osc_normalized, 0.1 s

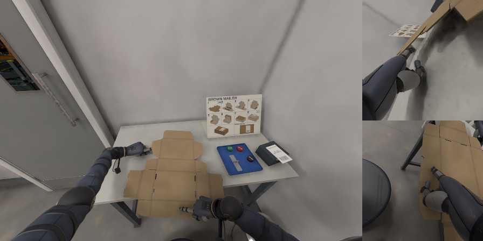R 264 -130 758, -9 -13 -99, 53 83 -15, 0, tips 31 83 87, 28 148 91, 6 40 64, -10 38 58, -21 38 55. L 654 153 772, 40 -41 -82, -4 89 -46, 0, tips 31 -83 87, 27 -144 96, 6 -40 64, -9 -38 59, -21 -38 54. Base. Camera 135 -12 1461, 76 -11 -64, -14 -99 0

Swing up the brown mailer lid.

[-0.008, 0.001, 0.025, 0.000, 0.000, 0.000, 1.00, 0.000, 0.000, 0.000, 0.005, -0.018, 0.020, 0.000, 0.000, 0.000, 0.000, 0.000, 0.000, 0.000, 0.000, 0.000, 0.000, -0.006, -0.003, 0.000, 0.000, 0.000, 1.00, 0.000, 0.000, 0.000, 0.000, 0.004, 0.007, 0.000, 0.000, 0.000, 0.000, 0.000, 0.000, 0.000, 0.000, 0.000, 0.000, 0.000, 0.000]
